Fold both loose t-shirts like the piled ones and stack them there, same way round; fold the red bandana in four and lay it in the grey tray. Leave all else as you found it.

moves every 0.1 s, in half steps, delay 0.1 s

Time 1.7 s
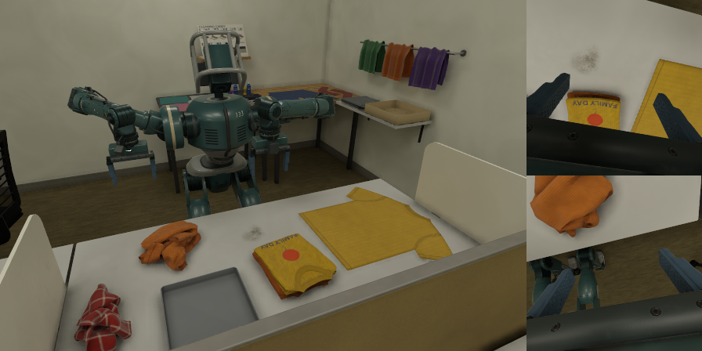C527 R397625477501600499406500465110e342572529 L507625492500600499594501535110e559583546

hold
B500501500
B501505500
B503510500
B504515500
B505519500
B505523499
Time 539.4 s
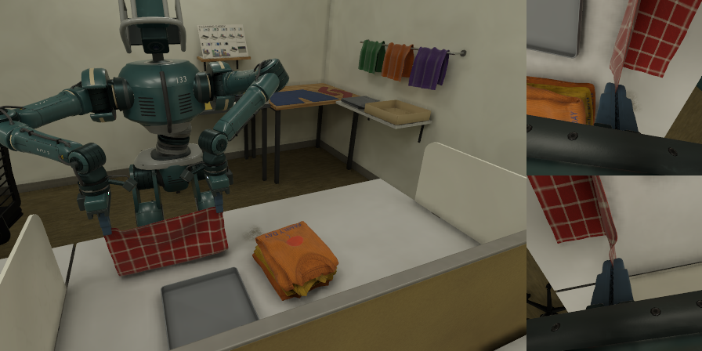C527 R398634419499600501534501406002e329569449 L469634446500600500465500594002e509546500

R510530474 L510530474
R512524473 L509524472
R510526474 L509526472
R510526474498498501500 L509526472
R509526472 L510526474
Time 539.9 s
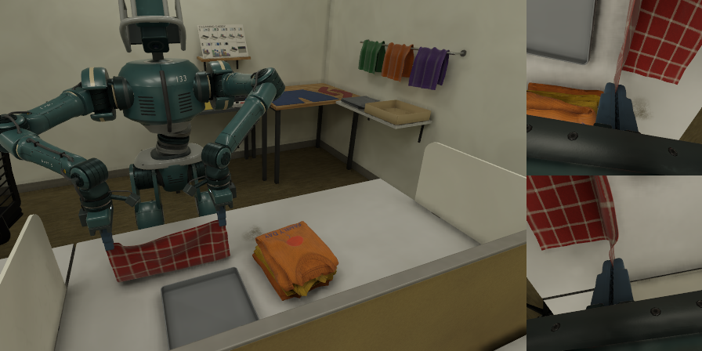C527 R401641411499600501534501406002e336573447 L472641438500600500465500594002e506552496

R510526474 L510526474
R508526474 L508526474
R507522477 L508522479
R506516484 L506516484
R503508492 L505508491
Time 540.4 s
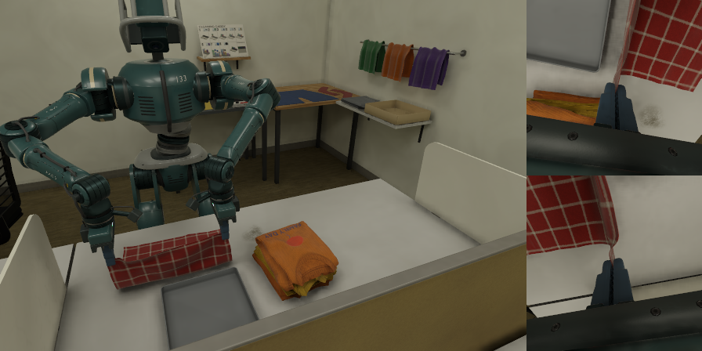C527 R403648405499600500535501406002e342576446 L474647431500600500465500594002e502559493

R501502497
hold
hold
L500500500
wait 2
R499494507497500499500 L497496508498500501500
R497490517497502497500 L496490515496502500500
R492486527494502496500 L494484525493502499500
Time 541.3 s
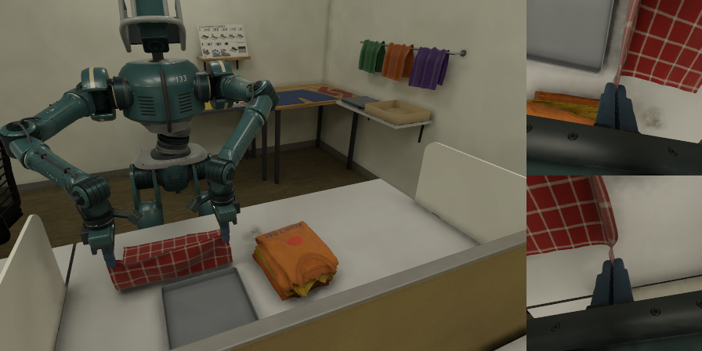C527 R403648404499600500535500406002e342577446 L474648431500600500465500594002e502560493

R490484531491500495500 L491484530492500497500
R490486533491500495500 L489486535492500497500
R490490533492500497500e465488509 L489490535492500497500e526484519
R489496535492500497500e467490510 L490494533492500497500
R490498537491500495500 L490498533490500498500
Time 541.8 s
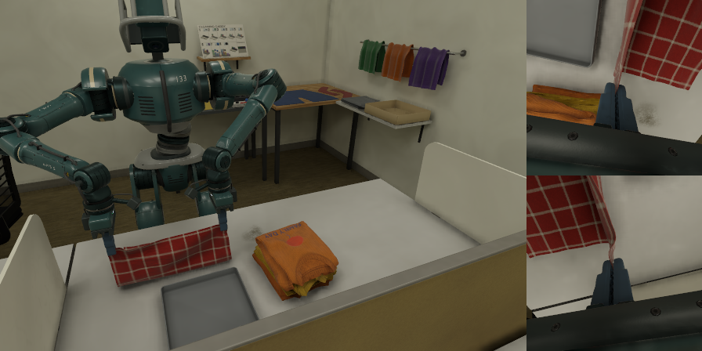C527 R401644413503600492534491406002e332575448 L472644439503600492466508594002e508553497

R488502538491500495500 L489500535490502498500
R488504536490500498500 L489504535492502497500e517496514
R489508535490502498500 L491506535491500495500e519508513
R489508535492502497500 L491508535489500496500
R489510535492500497500 L489510535490500498500
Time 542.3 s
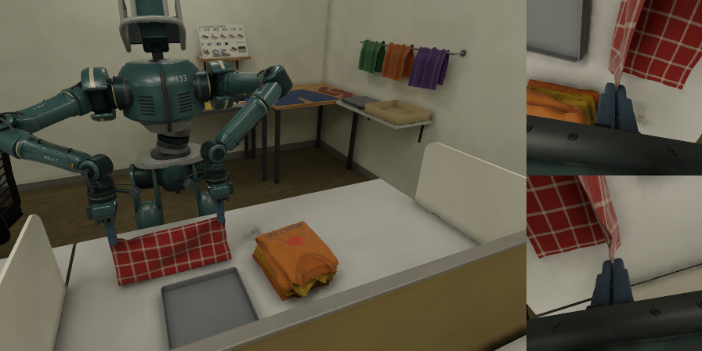C527 R398645422506598483533482407002e324574451 L469645448506598484467517593002e513551501

R489510535491500495500 L489510534490500498500e516508511
R490512533491500495500 L491510530491500495500e517522510
R490512533492500497500 L491514530491500495500
R490516531490500498500 L491516530489500496500
R491520530490500498500 L493520529490500498500
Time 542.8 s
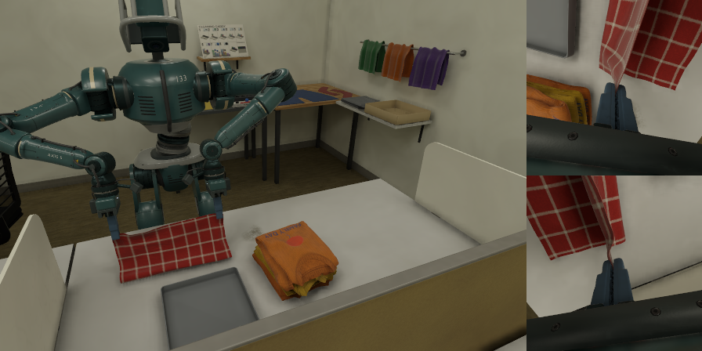C527 R395648431509596475532473409002e318576455 L467647457509596475468527591002e516554503

R493524529489500496500 L493522529490500498500
R492524527491500495500 L492524527490502498500e505534502
R491526528492502497500 L492526527491502495500e511548506
R492526527490502498500 L494528525489500496500
R494526527489500496500 L495528524489500496500
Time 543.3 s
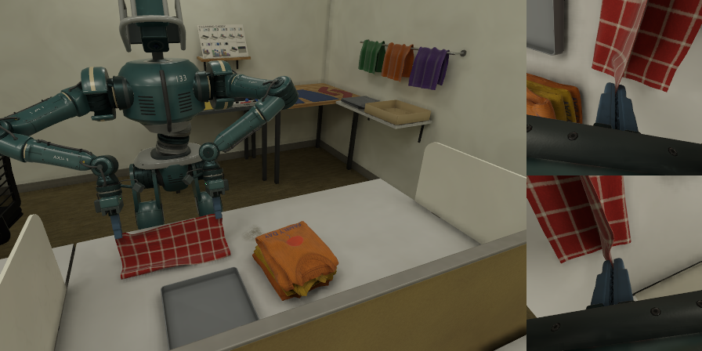C527 R393654439512593467531464412002e315580458 L465653464511593466469536588002e518561504

R494526525489500496500 L495526524489500496500
R493528523489500496500e499516507 L493528523490500498500
R495530522492500497500 L495530522490500498500
R495530522492500497500 L495530522489502496500
R495530522489500496500 L494530520489502496500
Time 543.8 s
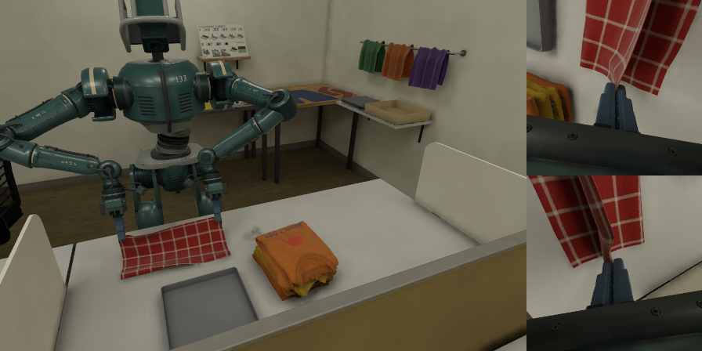C527 R391660445515590458529456415002e314585460 L463660470514590458470544585002e518571504

R495530522489500496500 L494530520490500498500
R494530520489502496500 L495530518490500498500
R493532518489502496500 L495532518489500496500
R493532518490500498500 L494530516489500496500e482532493
R496526515492500497500 L493526514492500497500e471514480
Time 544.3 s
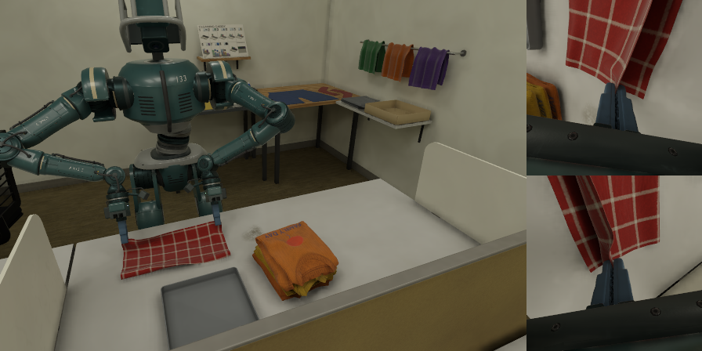C527 R390669451517585450527447419002e313592463 L462668475516585450472552581002e515581504

R498518510495500498500 L495520509495500498500e468496473
R498510505497500499500 L500510504497500497500e478494481
Le490496491
hold
hold
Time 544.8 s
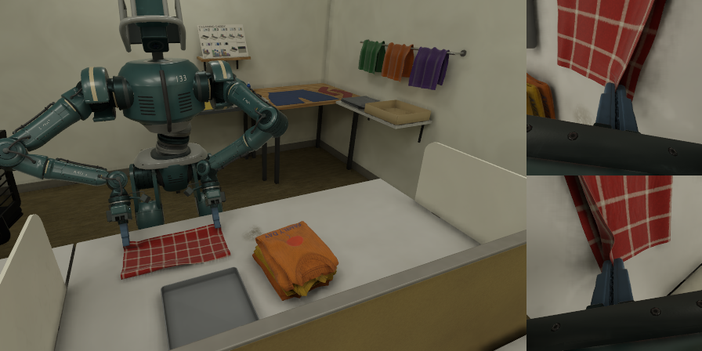C527 R389674454519582446526443422002e314596465 L461674478518582445474558577002e509583500

hold
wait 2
R501492493497500499500 L501490493
R502480486 L504480485497500499500
R505468476496500500500 L508470479
R507462471493500499500 L510462474495500498500
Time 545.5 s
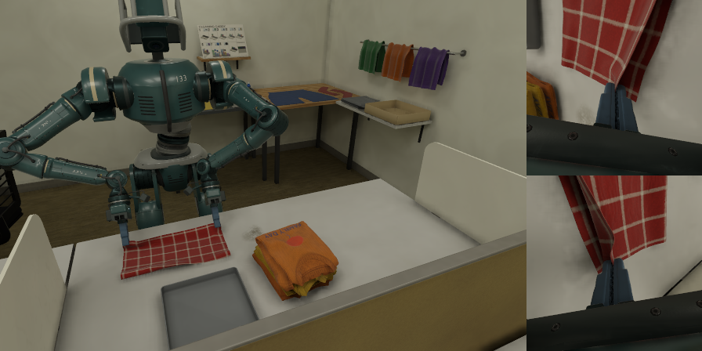C527 R389672452519581445526442423002e313595464 L461672477518581445474558577002e510581499

R509462470 L510460469495500498500
R510462467495500498500 L511462466495500498500
R510464467 L511464465
R511466466 L511466466
R511466466e503476488 L511466466
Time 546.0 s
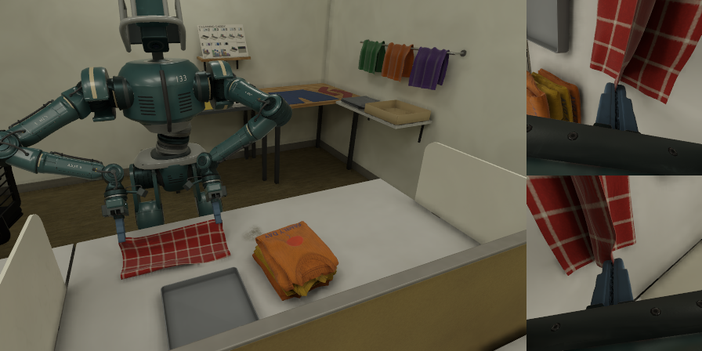C527 R391662444520579441525438426002e312590463 L464662469519579442475561575002e513572500

R511468465e505474487 L512468464e520482515
R512468462 L512470462e520486515
R513470461 L514470463
R513470461 L513470461
R513472459 L514470459
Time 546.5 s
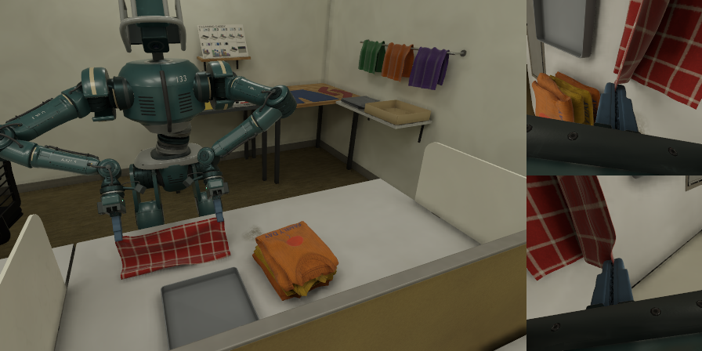C527 R395653434520579441525438426002e313584460 L467653459519579442475561575002e516566503

R514472459 L514472457
R515474460 L513476459
R513480466 L511480466
R508486474 L508486474
L505494487
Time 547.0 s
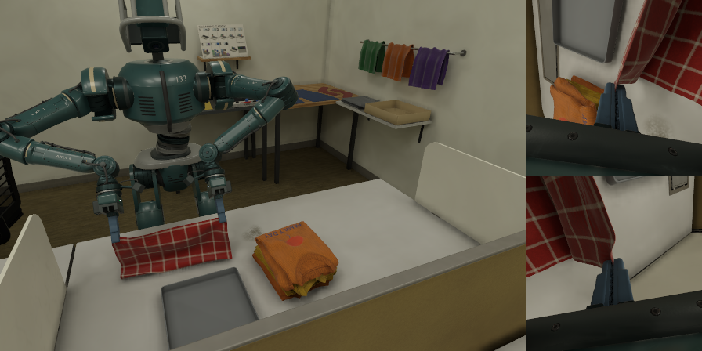C527 R398646424520579442525438425002e315581457 L471646449519579442475561575002e517560504

R500502500 L500502500
R496512511 L497512512
R494520520 L494520520e496512495
R492526526 L492526526e492514492
R490528526 L490526526e496522495
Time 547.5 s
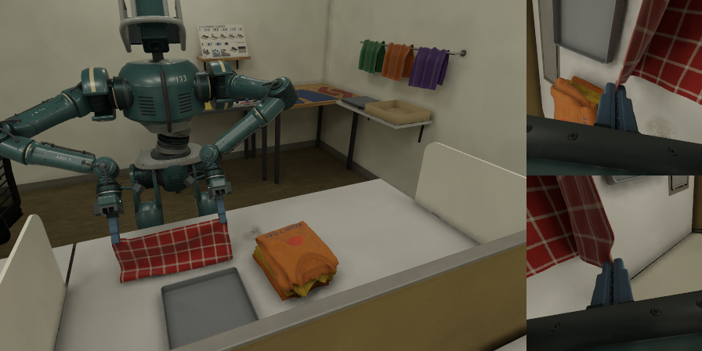C527 R398647424520579441525438425002e315582458 L471647449519579442475561575002e517561503

R489528529 L491528528e498526496
R489528529 L491528530e496522495
R491528528 L490528531e494524496
R491528528 L489528529
R491526528 L491526528
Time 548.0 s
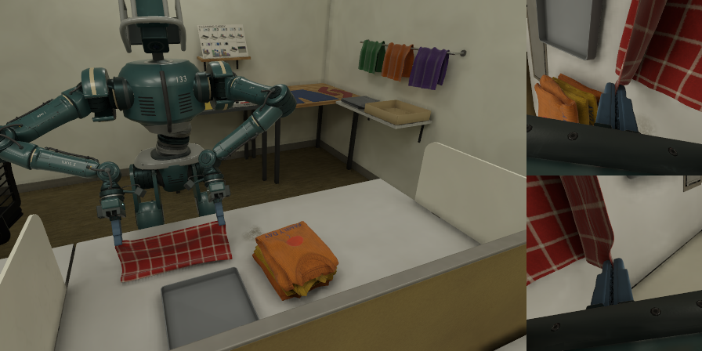C527 R395655432520579441525438426002e314586460 L468655457519579442475561575002e516567502

R491526528 L492526526
R493522523e502508504 L491522524
R494518520 L492518521
R496510511 L497510512
hold
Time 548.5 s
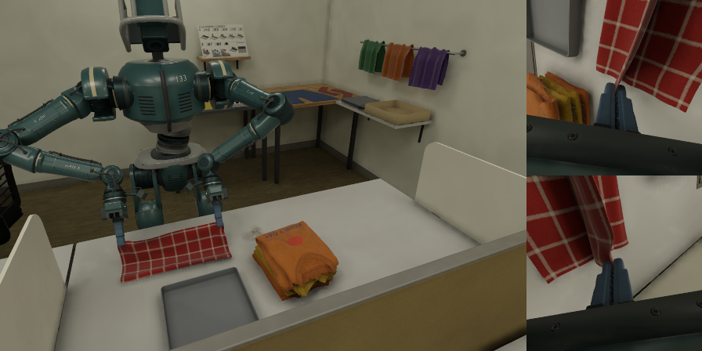C527 R393661439520578441525438426002e314589461 L466661463519579442475561575002e515573502

R500500500
hold
hold
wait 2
R498504505 L497504503
R498508510 L497508508
